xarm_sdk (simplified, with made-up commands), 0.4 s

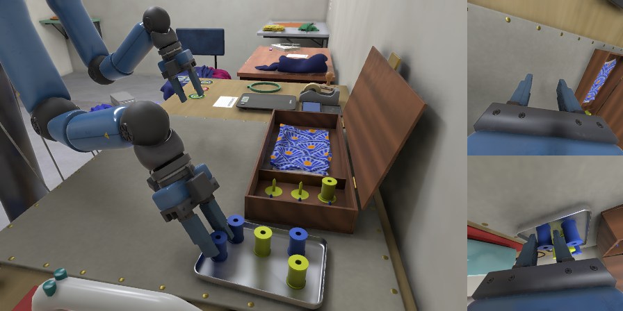R 510 -654 35, 44 -40 -81, 67 74 0, 33. L 499 -105 113, 36 -14 -92, 86 -34 39, 50. Base. Camera 477 -1044 411, 14 87 -48, 99 -16 -1
right.set_servo_cartesian([510.2, -654.2, 34.8, 179.8, 36.1, 137.7])
right.set_gripper_position(296)
left.set_servo_cartesian([499.1, -105.3, 112.9, 157.3, 0.1, 68.3])
left.set_gripper_position(450)
base.move(0.0, 0.0, 0.0)

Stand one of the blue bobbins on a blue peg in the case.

right.set_servo_cartesian([510.4, -654.4, 40.5, 179.9, 36.2, 137.7])
right.set_gripper_position(220)
